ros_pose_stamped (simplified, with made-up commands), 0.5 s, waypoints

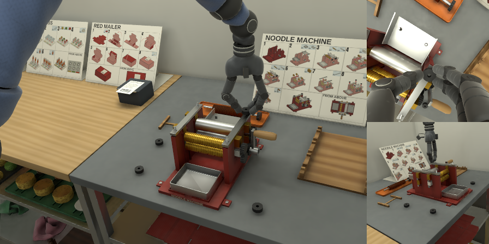R 472 -871 186, 1 0 -100, -10 -99 0, 18, tips 0 -20 175, 15 19 178, -15 21 178. Base. Camera -506 -666 760, 85 -1 -52, -7 -99 -11
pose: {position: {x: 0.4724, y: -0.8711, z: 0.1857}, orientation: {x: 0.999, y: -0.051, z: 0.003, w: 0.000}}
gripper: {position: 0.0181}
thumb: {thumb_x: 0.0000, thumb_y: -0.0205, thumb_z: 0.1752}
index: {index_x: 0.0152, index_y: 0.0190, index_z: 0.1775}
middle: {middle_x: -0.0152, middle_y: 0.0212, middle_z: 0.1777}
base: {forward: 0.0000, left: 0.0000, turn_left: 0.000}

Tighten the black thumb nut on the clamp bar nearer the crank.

pose: {position: {x: 0.4742, y: -0.8725, z: 0.1854}, orientation: {x: 0.918, y: -0.396, z: 0.001, w: 0.000}}
gripper: {position: 0.0012}
thumb: {thumb_x: 0.0000, thumb_y: -0.0009, thumb_z: 0.1669}
index: {index_x: 0.0152, index_y: 0.0024, index_z: 0.1710}
middle: {middle_x: -0.0152, middle_y: 0.0037, middle_z: 0.1713}
